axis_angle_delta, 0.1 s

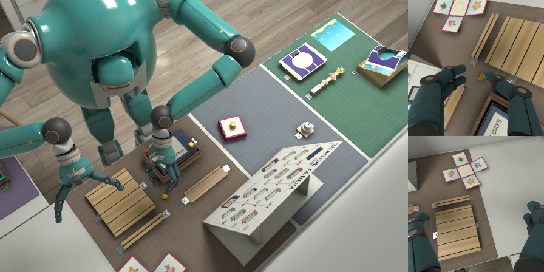R 489 -254 994, 63 -3 -77, -1 -100 3, 126, tips 0 -93 133, 12 92 135, -12 91 135. L 502 -37 906, 49 -29 -82, -79 -54 -28, 34, tips 0 26 145, 12 -25 146, -12 -25 146. Base. Camera 922 -212 2016, -40 30 -87, 51 86 6

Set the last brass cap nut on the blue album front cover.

right position: 0.0 0.1 0.1; index: 0.0 0.0 0.0; middle: 0.0 0.0 0.0
left position: 0.0 0.0 0.0; rotation: 0.25 0.97 0.01 0.2; thumb: 0.0 0.0 0.0; index: 0.0 0.0 0.0; middle: 0.0 0.0 0.1
base: 0.0 0.0 0.0
